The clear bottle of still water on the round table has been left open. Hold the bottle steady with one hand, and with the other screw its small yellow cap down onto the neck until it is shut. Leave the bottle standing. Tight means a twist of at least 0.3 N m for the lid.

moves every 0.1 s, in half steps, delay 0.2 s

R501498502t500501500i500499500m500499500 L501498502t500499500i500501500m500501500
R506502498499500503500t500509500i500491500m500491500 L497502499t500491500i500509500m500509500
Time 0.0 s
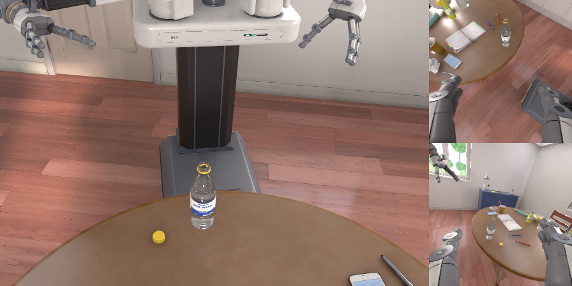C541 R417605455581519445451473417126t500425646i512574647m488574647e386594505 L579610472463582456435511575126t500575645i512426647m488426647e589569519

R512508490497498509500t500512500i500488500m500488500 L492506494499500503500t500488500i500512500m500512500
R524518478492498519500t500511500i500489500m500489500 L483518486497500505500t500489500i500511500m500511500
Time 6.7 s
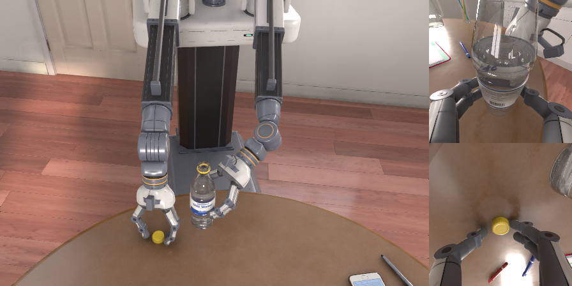C541 R473701391500595469598493481039t500471646i512523647m488529646e471636434 L503689406433550445436500577057t500538645i512463646m488464646e544648464

R503502501499500498500i500491498 L500496500
Ri500491498
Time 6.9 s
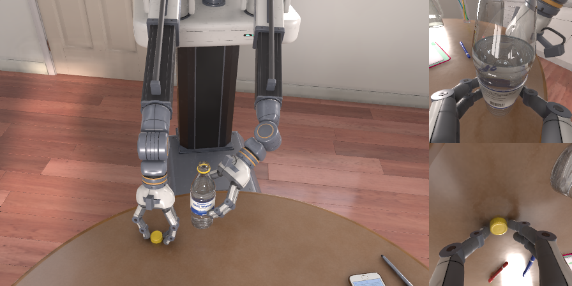C541 R473701391500595469598493481034t500473647i512519647m488529646e471635434 L503689407433550445436500577053t500536645i512465646m488466646e544648464

Ri500491498 Lt500482496
hold
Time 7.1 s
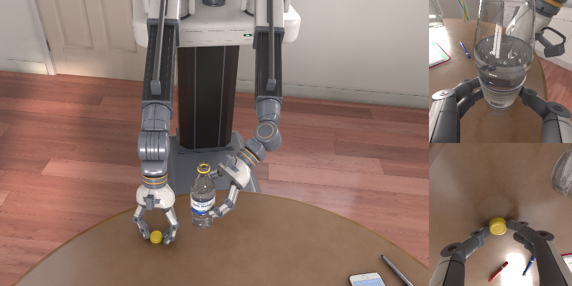C541 R473701391500595469598493481033t500473648i512517647m488529646e471635434 L503689407433550445436500577050t500534645i512466646m488467646e544648464

hold
R501490504 L501496502
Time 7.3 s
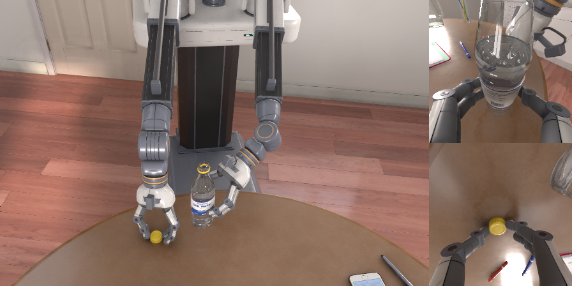C541 R473701391500595469598493481033t500473648i512516647m488529646e471635434 L503689406433550445436500577048t500533645i512467646m488468646e544648464

R501472508
R503442510499498498500
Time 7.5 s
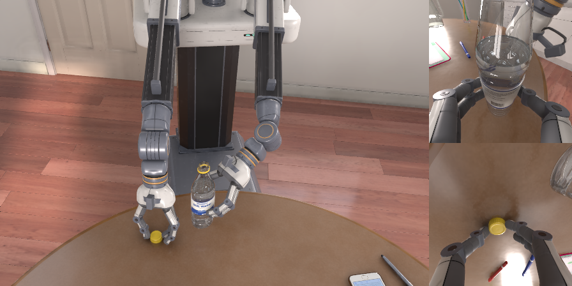C541 R473701391500595469598493481033t500473648i512515647m488529646e471635434 L503689406433550445436500577048t500533645i512467646m488468646e544648464

R504416513499494498500i500493498
R511400515500486500500t500505499
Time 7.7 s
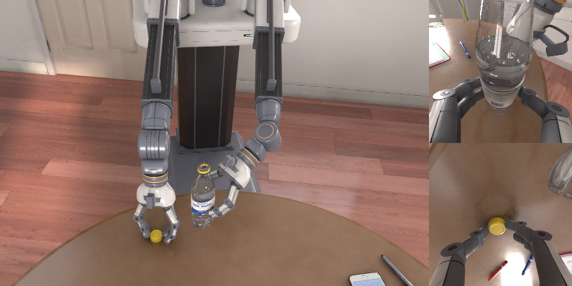C541 R473699391501595469598493481033t500472649i512515647m488529646e471634435 L503689406433550445436500577048t500533645i512467646m488468646e544648464

R514394517500478500500
R521392519500468500500
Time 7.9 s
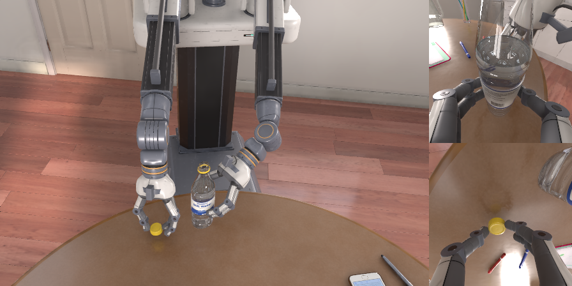C541 R474691392502595469598492482033t500472649i512515647m488529646e471627436 L503689406433550445436500577048t500533645i512467646m488468646e544648464

R525392519500462500500
R531396519500456500500
